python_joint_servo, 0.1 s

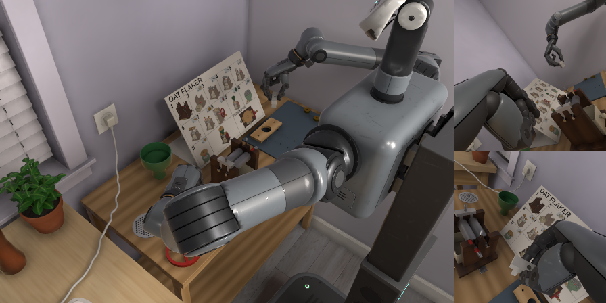R joints 8 68 -13 133 71 -63 17, 476 -198 274, -12 16 -98, 83 55 -1, 13, tips 17 31 123, 25 61 125, 6 61 124, -14 43 56. L joints -18 114 -36 129 41 47 18, 390 247 260, 31 -57 -77, -38 67 -64, 0, tips 23 -44 80, 24 -48 124, 6 -44 75, -13 -40 67. Torso joints 756. Base. Camera -179 725 1090, 50 -52 -69, -72 -69 0
right.servo_j([0.131, 1.185, -0.230, 2.316, 1.248, -1.094, 0.298])
right.gripper.move(0.013)
right.move_thumb(0.017, 0.031, 0.123)
right.move_index(0.025, 0.061, 0.125)
right.move_middle(0.006, 0.061, 0.124)
right.move_ring(-0.014, 0.043, 0.056)
left.servo_j([-0.319, 1.983, -0.621, 2.244, 0.719, 0.819, 0.319])
left.gripper.move(0.000)
left.move_thumb(0.023, -0.044, 0.080)
left.move_index(0.024, -0.048, 0.124)
left.move_middle(0.006, -0.044, 0.075)
left.move_ring(-0.013, -0.040, 0.067)
torso.move(0.756)
base.move(0.000, 0.000, 0.000)

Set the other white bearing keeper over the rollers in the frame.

right.servo_j([0.239, 1.148, -0.304, 2.272, 1.348, -1.132, 0.149])
right.gripper.move(0.000)
right.move_thumb(0.019, 0.044, 0.119)
right.move_index(0.024, 0.053, 0.122)
right.move_middle(0.006, 0.057, 0.122)
left.servo_j([-0.319, 1.981, -0.620, 2.242, 0.717, 0.819, 0.321])
left.move_thumb(0.023, -0.045, 0.080)
left.move_index(0.024, -0.047, 0.124)
left.move_middle(0.006, -0.043, 0.075)
left.move_ring(-0.013, -0.040, 0.066)
